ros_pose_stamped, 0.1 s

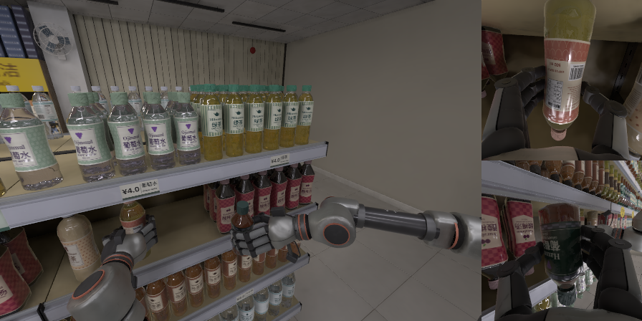R 507 -247 1285, 70 63 -35, -67 74 0, 52, tips 0 -34 144, 23 35 147, 0 36 146, -23 33 146. L 672 13 1275, 97 -20 -15, 21 98 0, 50, tips 0 36 145, 23 -31 147, 0 -31 147, -23 -32 147. Base. Camera 132 -43 1649, 83 -44 -35, -47 -88 0
right_pose: {position: {x: 0.5075, y: -0.2470, z: 1.2849}, orientation: {x: -0.295, y: 0.765, z: 0.203, w: 0.535}}
right_gripper: {position: 0.0522}
right_thumb: {thumb_x: 0.0000, thumb_y: -0.0343, thumb_z: 0.1444}
right_index: {index_x: 0.0230, index_y: 0.0348, index_z: 0.1468}
right_middle: {middle_x: 0.0000, middle_y: 0.0356, middle_z: 0.1465}
right_ring: {ring_x: -0.0230, ring_y: 0.0326, ring_z: 0.1462}
left_pose: {position: {x: 0.6719, y: 0.0130, z: 1.2751}, orientation: {x: 0.078, y: 0.755, z: -0.069, w: 0.647}}
left_gripper: {position: 0.0499}
left_thumb: {thumb_x: 0.0000, thumb_y: 0.0364, thumb_z: 0.1446}
left_index: {index_x: 0.0230, index_y: -0.0308, index_z: 0.1467}
left_middle: {middle_x: 0.0000, middle_y: -0.0312, middle_z: 0.1467}
left_ring: {ring_x: -0.0230, ring_y: -0.0321, ring_z: 0.1469}
base: {forward: 0.0000, left: 0.0000, turn_left: 0.000}

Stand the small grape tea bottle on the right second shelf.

right_pose: {position: {x: 0.5114, y: -0.2356, z: 1.2829}, orientation: {x: -0.289, y: 0.768, z: 0.198, w: 0.537}}
right_gripper: {position: 0.0376}
right_thumb: {thumb_x: 0.0000, thumb_y: -0.0109, thumb_z: 0.1383}
right_index: {index_x: 0.0230, index_y: 0.0175, index_z: 0.1436}
right_middle: {middle_x: 0.0000, middle_y: 0.0224, middle_z: 0.1445}
right_ring: {ring_x: -0.0230, ring_y: 0.0243, ring_z: 0.1449}
left_pose: {position: {x: 0.6722, y: 0.0128, z: 1.2723}, orientation: {x: 0.078, y: 0.756, z: -0.068, w: 0.646}}
left_gripper: {position: 0.0514}
left_thumb: {thumb_x: 0.0000, thumb_y: 0.0369, thumb_z: 0.1446}
left_index: {index_x: 0.0230, index_y: -0.0315, index_z: 0.1465}
left_middle: {middle_x: 0.0000, middle_y: -0.0319, middle_z: 0.1465}
left_ring: {ring_x: -0.0230, ring_y: -0.0328, ring_z: 0.1467}
